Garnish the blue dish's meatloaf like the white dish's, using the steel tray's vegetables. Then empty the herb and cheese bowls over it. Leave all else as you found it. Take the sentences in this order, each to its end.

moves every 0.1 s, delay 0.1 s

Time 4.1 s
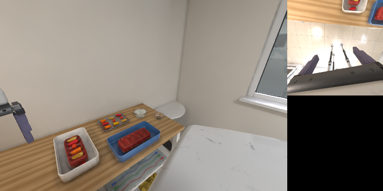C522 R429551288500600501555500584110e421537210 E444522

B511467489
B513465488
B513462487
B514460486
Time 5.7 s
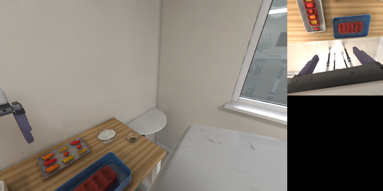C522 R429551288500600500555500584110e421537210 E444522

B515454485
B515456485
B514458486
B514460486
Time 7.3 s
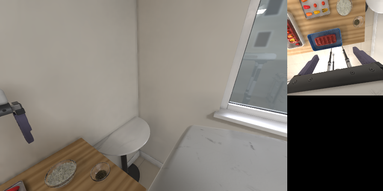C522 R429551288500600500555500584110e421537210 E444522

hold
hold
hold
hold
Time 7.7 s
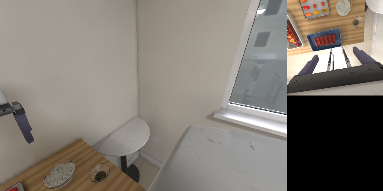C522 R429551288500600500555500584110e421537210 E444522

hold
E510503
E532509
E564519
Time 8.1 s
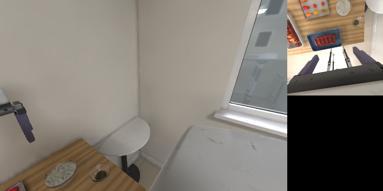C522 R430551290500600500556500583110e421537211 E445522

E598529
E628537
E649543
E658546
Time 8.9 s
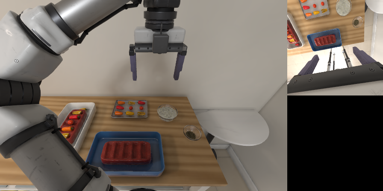C539 R518544324500600500600500496110e447530291 E503539

hold
hold
hold
hold
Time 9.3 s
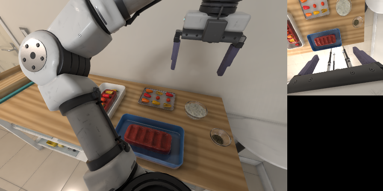C543 R539543319500600500597500474110e462529302 E515543

hold
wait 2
R499507509500496500496
R499515519500491500490
R498525531500486500500
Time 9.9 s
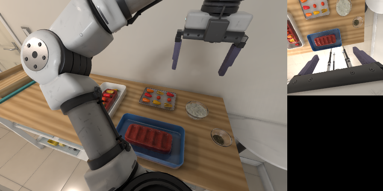C543 R540544320500600500597500475110e462529303 E516543

R498530539500483500483
R497533543500481500500e498508506
R498534544500481500493e500507506
R498534544501481500500
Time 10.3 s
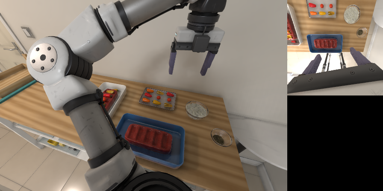C543 R539555334500600500600500497093e461532305 E516543

R498534545501481500494
R497534545501480500500
R497534545500480500493
R498534544501480500500
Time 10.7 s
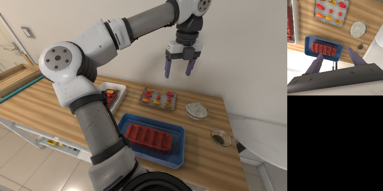C543 R538569352500600500597500524080e463536309 E516543

R498534544501480500493
R498535545501480500500
R498534545501481499493
R498534545501481499500
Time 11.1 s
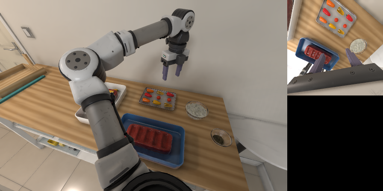C543 R537581367499600499589501546066e467542315 E516543

R498534545501480500493
R498534545500480500500
R499534545501481500494
R498535545501481500500
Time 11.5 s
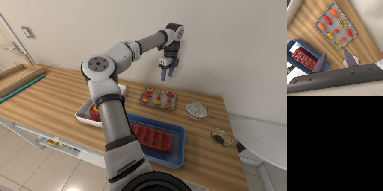C543 R535597387500600499570501571052e474549322 E516543

R498535543501480500495
R499537539501481500500
R499540533501483500500
R500542524501485500500
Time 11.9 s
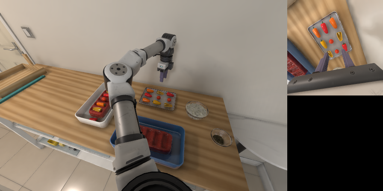C543 R534611404500600499549501587041e484558329 E516543

R500542517500487499500
R500536509501490499500
R500529504501493500497
R500517501501496500497
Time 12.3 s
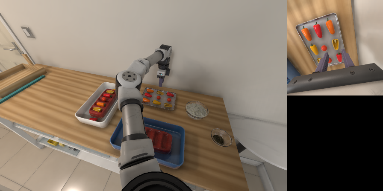C543 R534626411500600499534501594041e490568333 E516543

R501509500500499500497
R500503501500500500497
R500502500
hold
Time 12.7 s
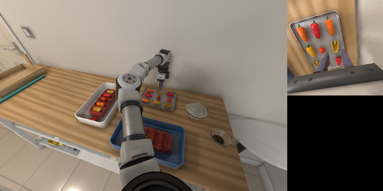C543 R534632411500600500530500596038e490570333 E516543

hold
hold
R500511501500506500500
R499522502500512500500
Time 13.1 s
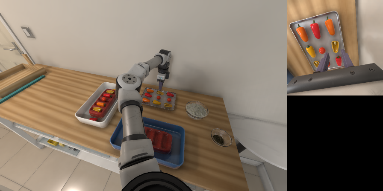C543 R534633412500600500530500595038e490570333 E516543

R499529502500511500500
R500527501500506500497
R500524500500503500496
R500520500500501500500
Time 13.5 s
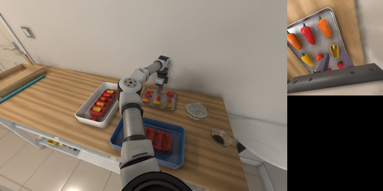C543 R534644412500600500542500591038e490575333 E516543

R500512501
R500505500500500500497
hold
R500500500500500500497
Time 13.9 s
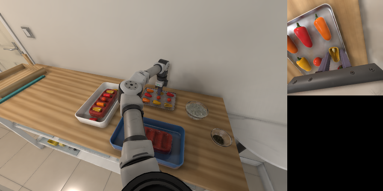C543 R534648412500600500542500591031e490578334 E516543

hold
R500500500500500500497
hold
hold
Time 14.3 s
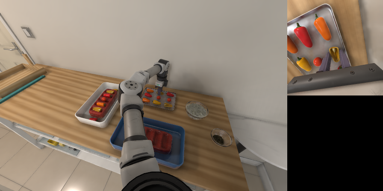C543 R534648412500600500542500591028e490578334 E516543

hold
R500497500
R501493500
R500484500
R500476500500499499500
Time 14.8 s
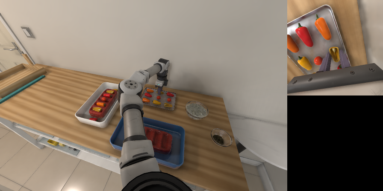C543 R534647412500600500542500591027e490578334 E516543

R499464500500495500500
R500456498500490500500
R500456487500484500500
R499463475500480500500
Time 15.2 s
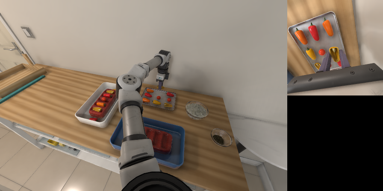C543 R534631412500600500534500594027e490571333 E516543

R497477460499477500500e464473484
R497490450499476500500
R497499444499475500500
R498501444499475500500
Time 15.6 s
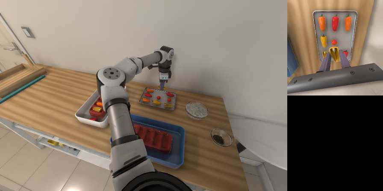C543 R533623395500600501503499600027e477561327 E516543

R498501444499475500500
R498501443499475500500
R498501443499475500500e471494479
R498501444499475500500e472498480
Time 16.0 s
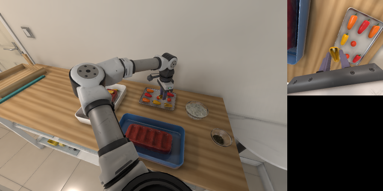C543 R532623373500600501469499595027e464553318 E516543

R498501444499476499500e473503481
R498500444499476500500e475501481
R498500444499475500500e478502482
R498500444499475500500e479507484
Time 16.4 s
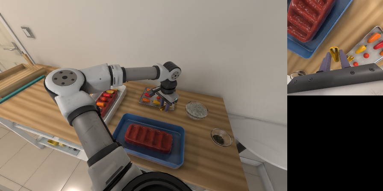C543 R531623351500600501439500579027e453553310 E516543

R498501444499475500500e481505484
R498501445499475500500e485497483
R498501445499476500500e488493483
R498501447499477500500e487504487
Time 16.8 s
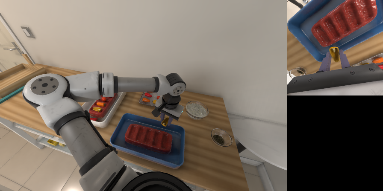C543 R531623329500600500415500553027e446553303 E516543

R498505457499480500500e490509493
R499509470499484500500e494506497
R500509485500491500500e498502499
R500507494
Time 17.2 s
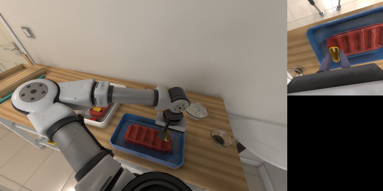C543 R530626313500600500405500530027e442554300 E516543

hold
R500502501499500500500
hold
hold
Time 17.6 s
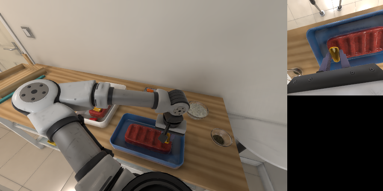C543 R530627313500600500404500529027e442554300 E516543

hold
R500510501
R499521502
R499525502
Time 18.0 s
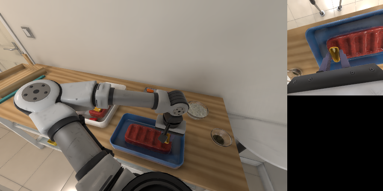C543 R530629313500600500404500529027e442555300 E516543

R500520501501500500506
R500511500
R500504500
hold
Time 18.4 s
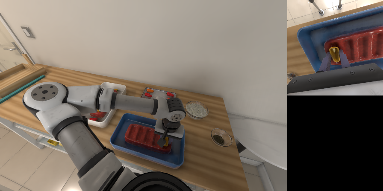C543 R530636313500600500404500529027e442558302 E516543

hold
R500500500
hold
hold
R500489500499500500500
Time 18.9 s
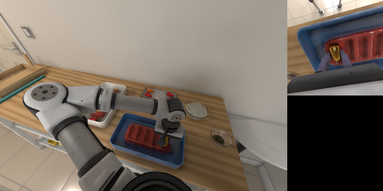C543 R530636313500600501404500529033e442558302 E516543

R500477502499502500500
R502468510500508500500
R505469520500515500500
R508480535500521500500
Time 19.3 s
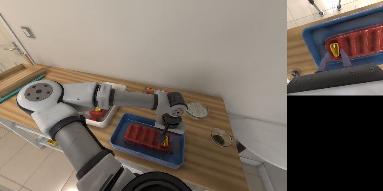C543 R530629315500600500406500533033e442555301 E516543

R511493547500524500500
R513500554500525500500
R514501555500526500503
R513500555500526500500
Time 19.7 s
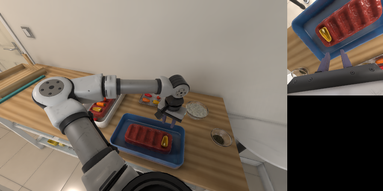C543 R534624332500600500420500561033e448557307 E516543

R513500556501526499500
R513500556501525499500
R513501555501525500504
R513501555501526500500
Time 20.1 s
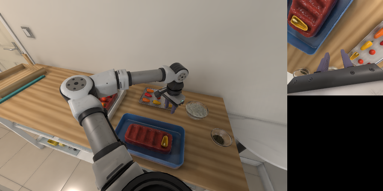C543 R539624354500600499447501585036e457562317 E516543

R513501556501526500500
R513500556501526500500
R514500556501526500500
R513500556501526499500
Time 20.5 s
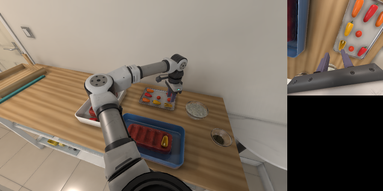C543 R544624376500600499480501598037e470566325 E516543

R513501555501526499503
R512505553501525500500
R512510548502524500500
R508518534502520500500
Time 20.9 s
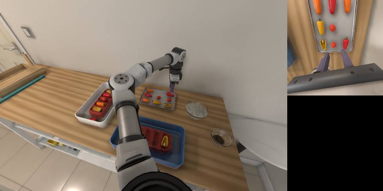C543 R549624397500600498515502599037e487570332 E516543

R504523518501514500500
R501519507501507500500
R501511502
hold
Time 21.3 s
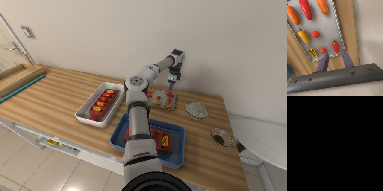C543 R551632406500600499535501593040e497574335 E516543

R500501500
hold
hold
R501511500
R501522500
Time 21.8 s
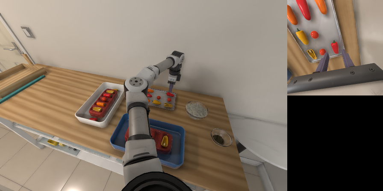C543 R551633406500600500536500593040e497575335 E516543

R501529500500499500500
R501527500500499500497
R501523500
R500520500
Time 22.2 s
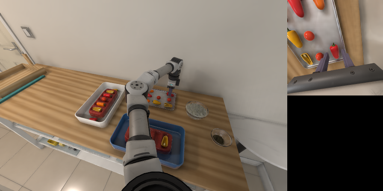C543 R552644406500600500535500594040e497580335 E516543

R500512500
R500505500501500500497
R500500500
R499500500500500500497
